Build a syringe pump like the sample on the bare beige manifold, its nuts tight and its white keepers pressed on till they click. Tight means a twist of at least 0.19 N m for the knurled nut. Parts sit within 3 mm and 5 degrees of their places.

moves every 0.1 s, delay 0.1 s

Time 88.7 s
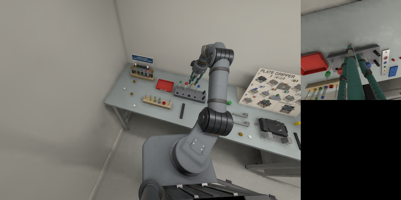C558 R594685411500600500598500521037e582584359

R501517499
R501511500
R500505500
hold
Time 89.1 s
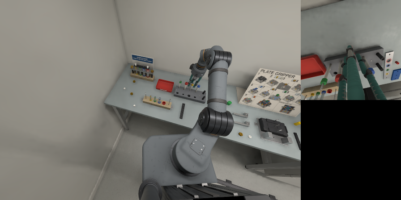C558 R594691410500600500598500521037e582588360

R500500500
hold
R500500500500500500475
hold
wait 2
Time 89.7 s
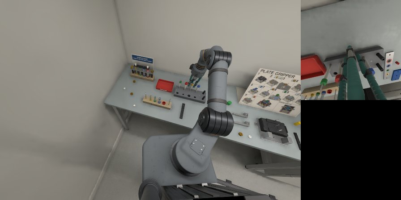C558 R594691410500600500598500521033e582588360

hold
hold
hold
hold
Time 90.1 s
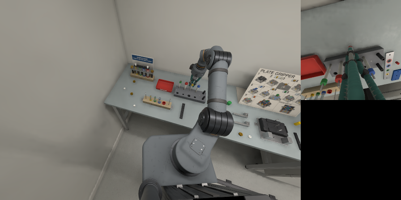C558 R594691410500600500598500521020e582588360

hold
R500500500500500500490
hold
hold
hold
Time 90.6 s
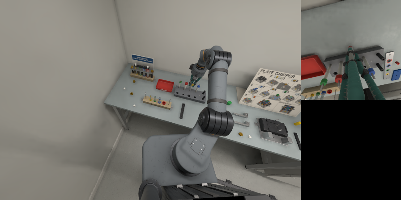C558 R594691410500600500598500521020e582588360

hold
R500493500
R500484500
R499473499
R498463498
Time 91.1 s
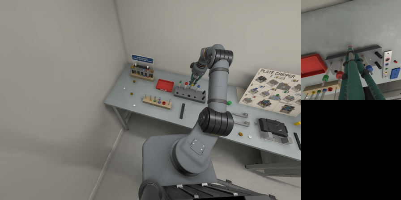C558 R594685410500600501598500521021e582584359

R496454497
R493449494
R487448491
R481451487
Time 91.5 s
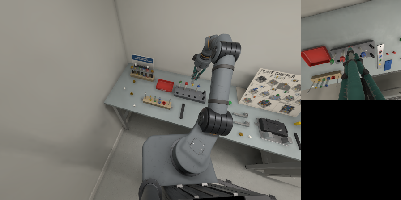C558 R592666409500600501598500521021e580574354

R473458482
R466467477
R459480472e483477475
R455494469e483482476
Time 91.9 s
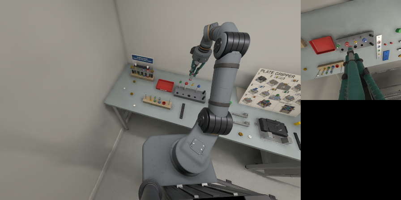C558 R579649401500600501598499521020e573560345

R455506468
R455514470
R456518471
R458519471
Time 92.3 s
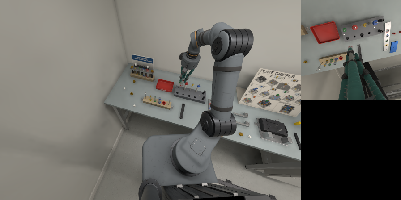C558 R557654386501600501598499521020e563552333

R459521471499500501500
R459523472
R461527473
R464530475
